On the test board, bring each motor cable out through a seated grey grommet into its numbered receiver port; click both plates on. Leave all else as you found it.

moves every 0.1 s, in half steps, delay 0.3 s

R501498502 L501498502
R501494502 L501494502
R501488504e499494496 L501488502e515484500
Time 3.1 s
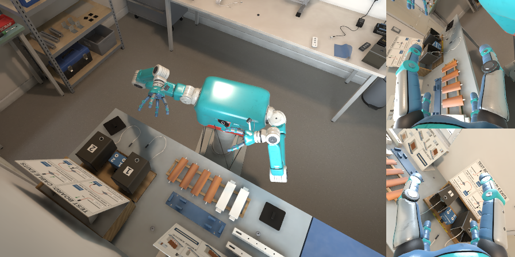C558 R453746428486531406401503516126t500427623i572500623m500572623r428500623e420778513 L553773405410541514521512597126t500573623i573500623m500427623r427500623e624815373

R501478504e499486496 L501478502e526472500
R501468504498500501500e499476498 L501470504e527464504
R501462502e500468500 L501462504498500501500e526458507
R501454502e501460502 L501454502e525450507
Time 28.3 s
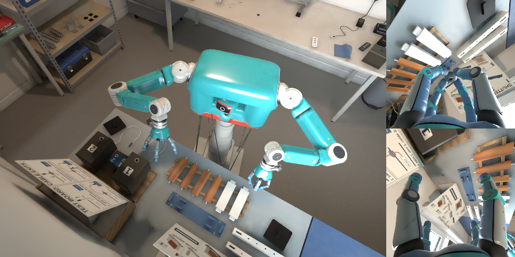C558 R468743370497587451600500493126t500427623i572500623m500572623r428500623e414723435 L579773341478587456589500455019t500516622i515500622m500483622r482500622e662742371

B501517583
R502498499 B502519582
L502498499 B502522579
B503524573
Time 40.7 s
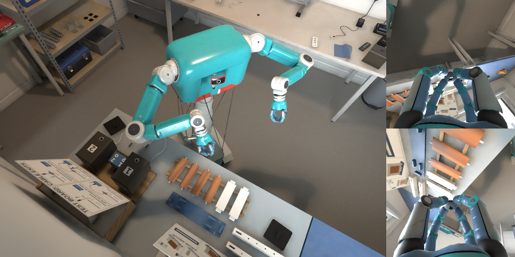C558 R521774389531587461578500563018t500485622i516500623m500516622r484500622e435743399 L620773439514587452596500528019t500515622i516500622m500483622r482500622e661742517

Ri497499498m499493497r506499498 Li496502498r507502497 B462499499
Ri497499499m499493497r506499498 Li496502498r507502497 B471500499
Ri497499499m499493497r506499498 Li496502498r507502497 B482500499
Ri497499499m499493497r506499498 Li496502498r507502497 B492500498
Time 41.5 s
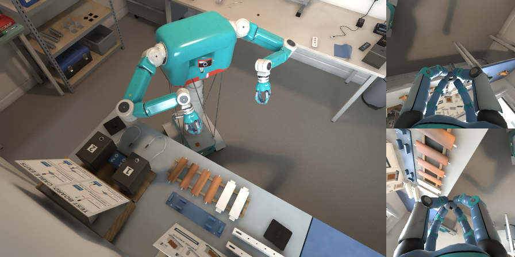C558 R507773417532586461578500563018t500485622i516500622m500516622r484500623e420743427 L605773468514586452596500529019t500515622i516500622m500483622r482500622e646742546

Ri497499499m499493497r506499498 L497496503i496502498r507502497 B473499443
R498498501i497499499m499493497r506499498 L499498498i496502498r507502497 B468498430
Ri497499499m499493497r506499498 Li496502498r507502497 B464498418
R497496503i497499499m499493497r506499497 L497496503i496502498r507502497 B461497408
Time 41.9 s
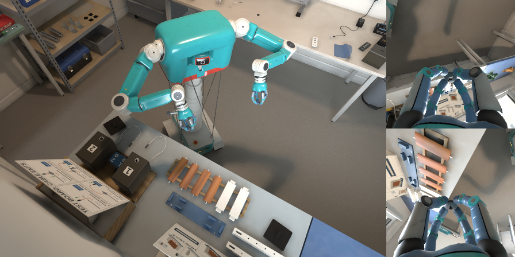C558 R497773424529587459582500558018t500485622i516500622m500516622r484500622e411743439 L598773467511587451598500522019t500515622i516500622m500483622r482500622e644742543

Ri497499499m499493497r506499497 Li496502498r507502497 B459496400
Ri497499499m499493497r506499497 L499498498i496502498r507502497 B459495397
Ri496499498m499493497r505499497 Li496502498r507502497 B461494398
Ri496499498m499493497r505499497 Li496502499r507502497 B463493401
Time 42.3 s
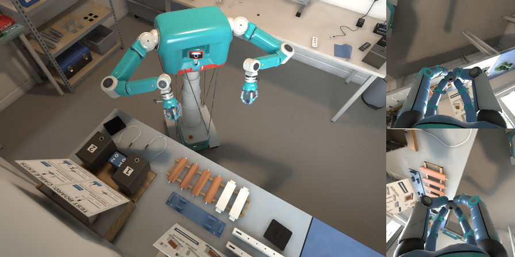C558 R474773441522587455590500544018t500485622i516500622m500516622r484500623e392743471 L581773467503587450600500506019t500515622i516500622m500483622r482500622e638742534

Ri496499498m499493497r505499497 L500498500i496502499r507502497 B466491408
Ri497499499m499493497r506499498 Li496502499r507502497 B471490418
Ri497499499m499493497r506499498 Li496502498r507502497 B476488428
Ri497499499m499493497r506499498 L502500499i496502498r507502497 B482487438
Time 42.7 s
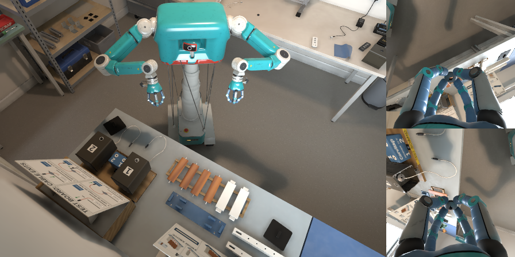C558 R447773468511587452598500522018t500485622i516500622m500516622r484500622e373743520 L557773469491587451598500483019t500515622i516500622m500483622r482500622e627742519

Ri497499499m499493497r506499497 Li496502498r507502497 B488486451
Ri497499499m499493497r506499497 L502498499i496502498r507502497 B496485468
R501498497i497499499m499493497r506499497 Li496502498r507502497 B505484481
R500500496i496499499m499494497r505499498 Li496502498r507502497 B515483491
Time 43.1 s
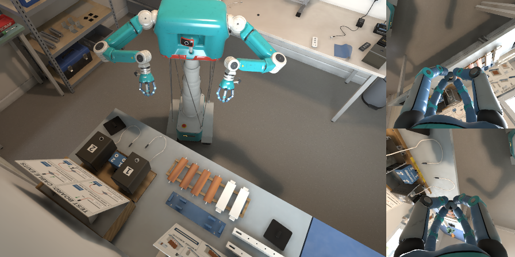C558 R436773482505587450599500511018t500485622i516500622m500516622r484500623e369743538 L546773471486587452596500472019t500515622i516500622m500483622r482500622e622742514

R502500495i496499499m499494497r505499498 L501500497i496502498r507502497 B525484500
Ri496499499m499494497r505499498 L504500499i496502498r507502497 B534484500
Ri497498498m499494497r506498497 Li496502499r507502497 B543484494
Ri497498498m499494497r506498497 Li496502499r507502497 B550484489
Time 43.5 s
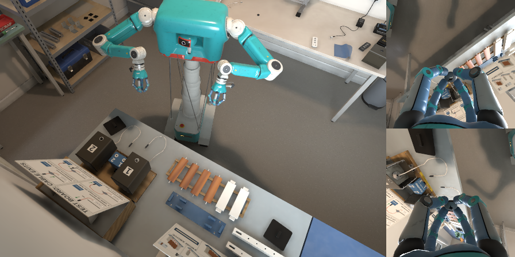C558 R425773487500587450600500500018t500485622i516500622m500516622r484500622e365743549 L533773463481586454592500461019t500515622i516500622m500483622r482500622e614742498

Ri497498498m499494497r506498497 Li496502499r507502497 B556484485
Ri497498499m499494498r505498498 Li496502498r507502497 B561484482
Ri497498499m499494498r505498498 Li496502498r507502497 B564483481
Ri497498499m499494498r505498498 Li496502498r507502497 B566483480
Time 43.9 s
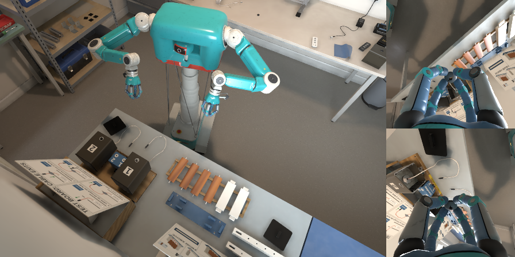C558 R413773471496587450600500491018t500485622i516500622m500516622r484500622e357743537 L518773439477587456589500454019t500515622i516500622m500483622r482500622e600742462

Ri496498498m499494497r506498497 Li496502498r507502497 B567483480
Ri496498498m499494497r506498497 Li496502498r507502497 B565483482
Ri496498499m499494497r506498498 Li496502498r507502497 B561482484
Ri497498499m499494497r506498498 Li496502498r507502497 B556482487
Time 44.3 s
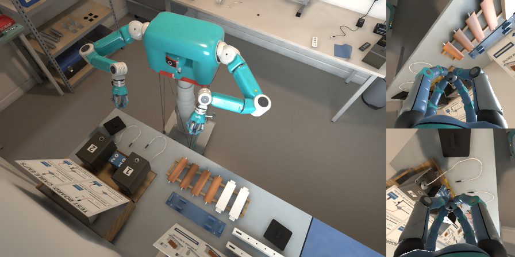C558 R397773455491587451598500481018t500485622i516500622m500516622r484500622e349743528 L499773412472587458583500445019t500515622i516500622m500483622r482500622e585742432

Ri497498499m499494498r506498498 L500496504i496502498r507502497 B550481492
Ri497498498m499494497r506498497 Li496502498r507502497 B543481496
Ri497498499m499494498r506498497 Li496502499r507502497 B535480501
Ri497498499m499494497r506498497 Li496502499r507502497 B526480506
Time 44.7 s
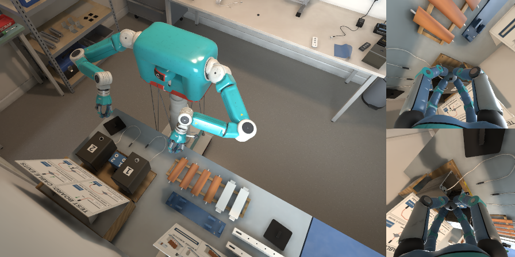C558 R378774440485587453595500470018t500485622i516500622m500516622r484500623e339743518 L474774386468587462576500436019t500515622i516500622m500483622r482500622e562742395

Rt500503499i497498499m499494497r506498497 L504494505i496502499r507502497 B516479512
Ri496498498m499494497r506498497 Li496502498r507502497
Ri496498498m499494497r505498497 Li496502498r507502497
Ri496498499m499494498r505498498 L505498502i496502498r507502497
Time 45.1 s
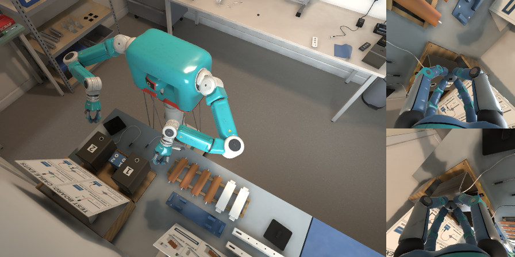C558 R366774432482587454593500464018t500485622i516500622m500516622r484500622e332743513 L458774372466587464572500431019t500515622i516500622m500483622r482500622e546742375

Ri497498499m499494498r506498498 Li496502498r507502497
Ri497498499m499494498r506498498 L497498499i496502498r507502497
Ri497498498m499494497r506498497 Li496502498r507502497
Ri497498498m499494497r506498497 Li496502498r507502497
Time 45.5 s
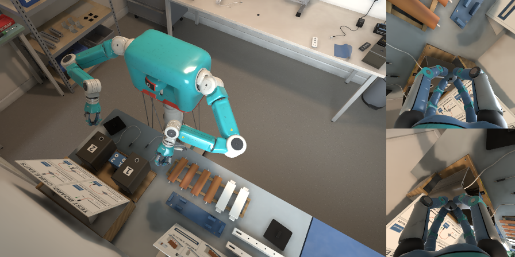C558 R367773428484587453594500467018t500485622i516500622m500516622r484500622e330743507 L462773371467587463574500433019t500515622i516500622m500483622r482500622e549742377

Ri497498499m499494497r506498497 Li496502498r507502497
Ri497498499m499494497r506498497 Li496502499m501508497r507502497
Ri497498499m499494497r506498497 Li496502499m501508497r507502497
R502498499502500499500i496498499m499494498r506498498 L499498503i496502499r507502497 B500500500
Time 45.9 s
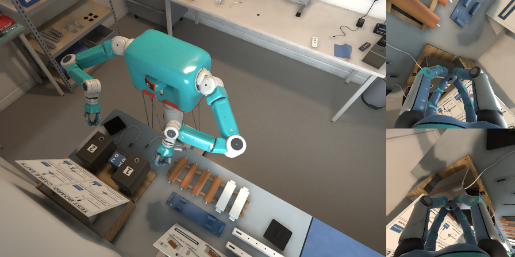C558 R367773428484587453594500467018t500485622i516500622m500516622r484500622e330743507 L461773371467587463574500433019t500515622i516500622m500483622r482500622e549742377

R506498493507500497500i496498499m499494498r506498498 L481498507506502493500t500495498i496502498m501508496r507502497
R510498483517500493500i496498499m499494498r506498498 L460498512514502488500i495502498m501508496r507502497
R514500471524500490500i497498498m499494497r506498497 L441500515520504481500i495502498m501508496r507502497
R516502465530502490500i497498498m499494497r506498497 L432502519523506478500i496502498r507502497
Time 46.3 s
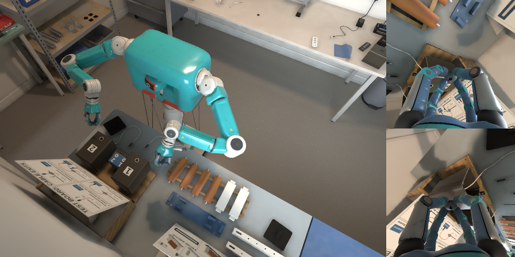C558 R367774428484587454594500467018t500485622i516500622m500516622r484500622e330743507 L461773371467587463574500433019t500515622i516500622m500483622r482500622e549742377

R521500466532502489500i497498498m499494497r506498497 L427500523523506478500i496502498m501508497r507502497
R521500466532500489500i497498499m499494498r506498497e523480428 L427500523523506478500i496502498m501508497r507502497e394480493
R521500466530500488500i497498499m499494498r506498497e521466433 L427500523523506478500i496502498m501508497r507502497e397466496
R519500467528500489500i497498499m499494498r506498497e521462440 L433500521523506478500i496502498m501508496r507502497e406460501
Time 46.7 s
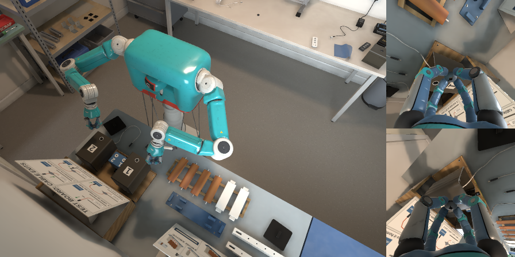C558 R370774423489594469594500466018t500485622i516500622m500516622r484500622e333742495 L450774374478594476572500431019t500515622i516500622m500483622r482500622e531742373

R516498474524500490500i496498499m499494497r506498497e521470451 L445500518519504482500i496502498m501508496r507502497e422464505
R510498483517500493500i496498499m499494497r506498497e516480465 L462498513513502488500i496502498m501508496r507502497e445476509
R506498493507502497500i496498499m499494498r506498498 L481498507507502495500i496502498m501508496r507502497
R504496499i496498499m499494498r506498498 L495496504i496502498r507502496
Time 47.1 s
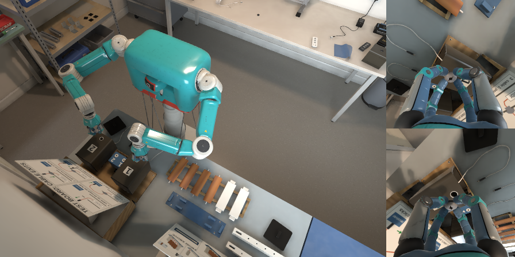C558 R374775416497600492594500466018t500485622i516500622m500516622r484500622e338736480 L435775379494600494569500427019t500515622i516500622m500483622r482500622e509736373

R503496501500500500500i496498498m499494497r506498497 Li496502498r507502496
Ri497498498m499494497r506498497 Li496502498m501508497r507502497
Ri497498498m499494497r506498497 Li496502498r507502497
R501498502i497498499m499494498r506498498 Li496502498r507502497
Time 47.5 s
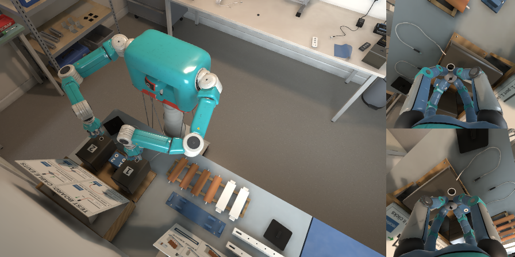C558 R376775413500600500594500466018t500485622i516500623m500517623r484500623e340733476 L429775381500600500568500426019t500515622i516500622m500483622r482500622e502733374

Ri497498499m499494498r506498498 Li496502498m501508496r507502497
Ri497498499m499494498r506498498 L503498501i496502498m501508496r507502497
Ri496498498m499494497r506498497 Li496502498m501508496r507502497
Ri496498498m499494497r506498497 Li496502498r507502497
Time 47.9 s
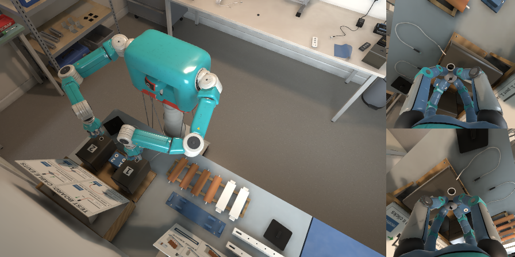C558 R376775413500600500594500466018t500485622i516500622m500516622r484500622e340733475 L429775381500600500568500426019t500515622i516500622m500483622r482500622e502733374

Ri497498499m499494497r506498497 Lt500494497i496502498r507502497
Ri497498499m499494498r506498497 Li496502499m501508497r507502497
Ri497498499m499494498r506498497 L498508501i496502499m501508497r507502497
Ri497498499m499494498r506498497 L494524500i496502499m501508497r507502498
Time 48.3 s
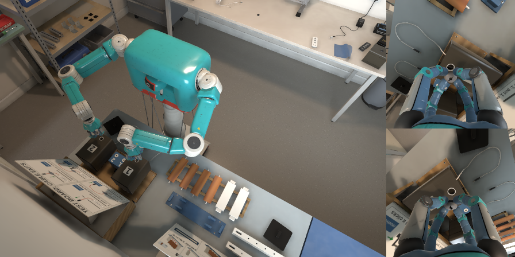C558 R376775413500600500594500466018t500485622i516500622m500516622r484500623e340733475 L430775381500600500568500426019t500515622i516500622m500483622r482500622e502733374

Ri496498498m499494497r506498497 L493536503i496502498m501508496r507502497
Ri496498498m499494497r506498497 L493536503i496502498r507502497
Ri496498498m499494497r506498497 L496530501i496502498r507502497
Ri497498499m499494498r506498498 L499522503i496502498m501508496r507502497
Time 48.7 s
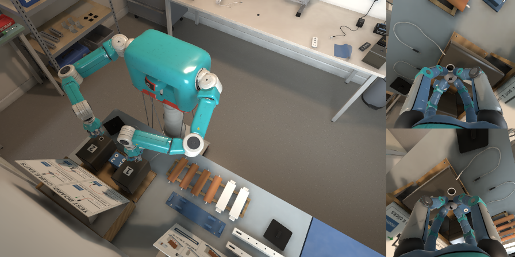C558 R376775413500600500594500466018t500485622i516500622m500516623r484500622e340733475 L429778381500600500568500426019t500515622i516500622m500482622r482500622e502734374

Ri497498499m499494498r506498498 L501516502i496502498r507502497
Ri497498499m499494498r506498498 L501510502i496502498r507502497
Ri497498499m499494497r506498497 L501504502i496502498r507502497
Ri497498499m499494497r506498497 L501500502i496502498r507502497
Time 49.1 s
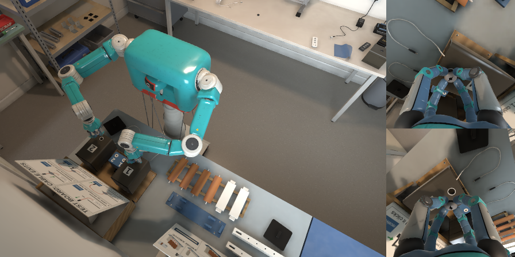C558 R376775413500600500594500466018t500485622i516500622m500516622r484500622e340733476 L428785381500600500568500426019t500515622i516500622m500483622r482500622e501738375

Ri497498499m499494497r506498497 Li496502498r507502497
Ri496498498m499494497r506498497 Li496502498r507502497
Ri496498498m499495497r506498497 Li496502498r507502497
Ri496498499m499495498r506498498 Lt500497499i498501500m500504499r504501499
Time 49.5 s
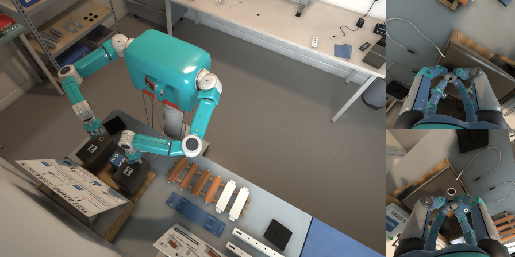C558 R376775413500600500594500466018t500485622i516500622m500516622r484500622e340733475 L428787381500600500568500426019t500515622i516500622m500483622r482500622e501739376

Ri497497499m499494498r506498497 Lt500500501i500500501m500501500r501500500
Ri497497499m499494498r506498497 Lt500502500i502500500m500499500r498500500
Ri497497499m499494498r506498497 Lm500499500
Ri496497498m499494497r506498497 L502496499
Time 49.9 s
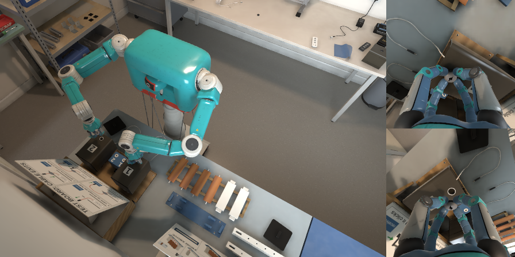C558 R376775413500600500594500466018t500485622i516500622m500516622r484500622e340733475 L428787381500600500568500426019t500515622i516500622m500482622r482500622e501739376

Ri496497498m499494497r506498497 L502490499
Ri496497498m499494497r506498497 L501484502m500500499
Ri497497499m499495498r506498498 L501482502r501500500
Ri497497499m499495498r506498498 L501486502t500502500i502500500m500500501r500500501
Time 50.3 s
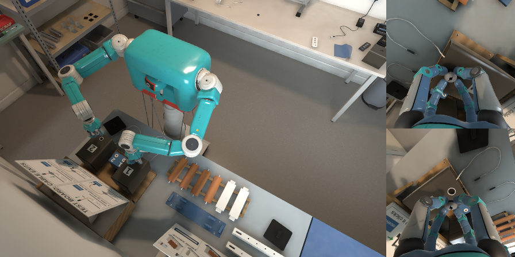C558 R376775413500600500594500466018t500485622i516500622m500516622r484500622e340733475 L428787381500600500568500426023t500517622i517500622m500481622r480500622e501739376

Ri497497499m499495498r506498498 Lt500503501i502500501m500499501
Ri497497499m499494498r506498497 Li502500501m500499501r499500501
Ri496497499m499494498r506498497 Lt500502501i502500501
Ri496497499m499494498r506498497 Lm500499500r499500500
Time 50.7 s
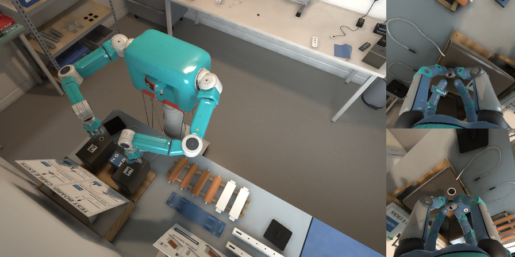C558 R376775413500600500594500466018t500485622i516500622m500516622r484500623e340733475 L428784381499600500568500426023t500517622i518500622m500481622r481500622e501738375

Ri496497498m499494497r506498497 Lt500496500i496500500m500504500r505500500
Ri496497498m499494497r506498497
Ri496497498m499494497r506498497 Lt500495500i496500500
Ri497497499m499495498r506498498 Lt500496500i496500500m500504500r505500500
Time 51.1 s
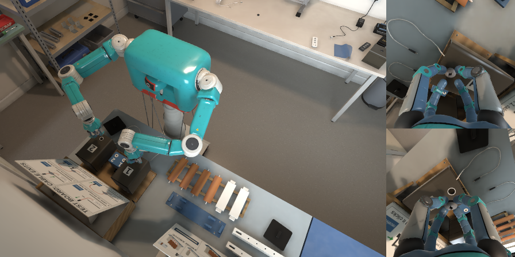C558 R376775413500600500594500466018t500485622i516500623m500516623r484500622e340733475 L428784381500600500568500426027t500520623i520500623m500480623r480500623e501737375

Ri497497499m499495498r506498498 Lt500499499i498500499m500502499r503500498
Ri497497499m499495498r506498498 Lt500492496i487500494m500513494r513500493
Ri496497498m499494497r506498497 Lt500498499i497500499m500503499r504500498
Ri496497498m499494497r506498497 Lt500491496i488500494m500512494r513500494
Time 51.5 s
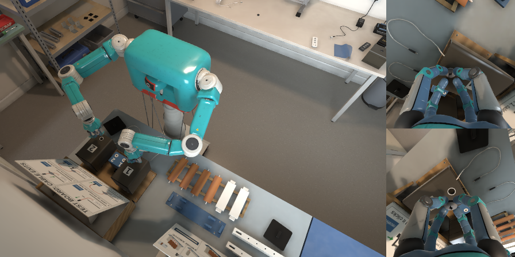C558 R376775413500600500594500466018t500485622i516500622m500516622r484500622e340733475 L428784381500600500568500427018t500515623i516500623m500484623r485500623e501737375

Ri496497498m499494497r506498497 Lt500487492i482500488m500518488r518500488
Ri497497498m499495498r506498497 Lt500503502i504500503m500496503r495500503
Ri497497498m499495498r506498497 Lt500503502i503500502m500498502r497500502
Ri497497499m499495498r506498497 Lt500505503i507500504m500495503r493500504
